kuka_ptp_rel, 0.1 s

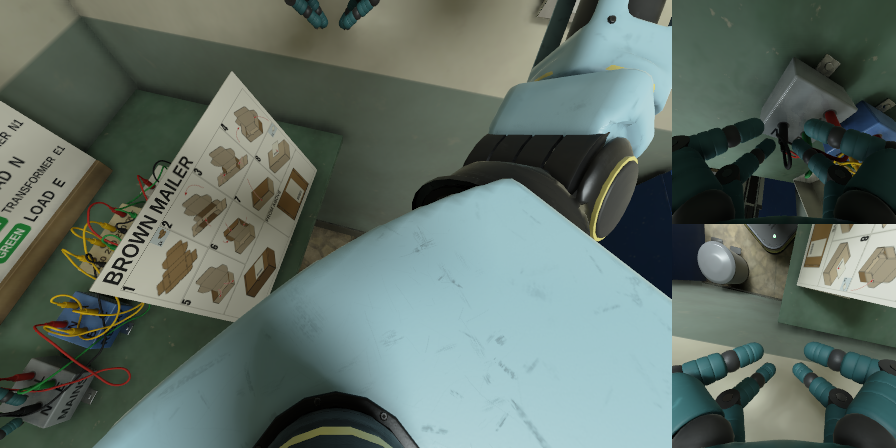R joints -40 119 53 98 112 -95 -17, 458 -334 330, 0 0 -100, 68 74 0, 33, tips 19 -24 109, 19 24 109, -19 17 131, -19 -17 131. L joints 74 89 -96 88 109 -79 147, 351 476 79, -15 -31 -94, 90 -44 0, 32, tips 18 24 109, 19 -24 109, -19 -17 131, -19 17 131. Torso joints 771. Base. Head -40 68. Camera 97 -36 596, 29 -25 -93, -64 -76 0

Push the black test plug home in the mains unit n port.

R: GRIP(32.5)
L: PTP_REL {A1 -0.02, A2 0.08, A3 0.01, A4 0.16, A5 -0.02, A6 0.04, A7 0.07}
L: GRIP(31.9)
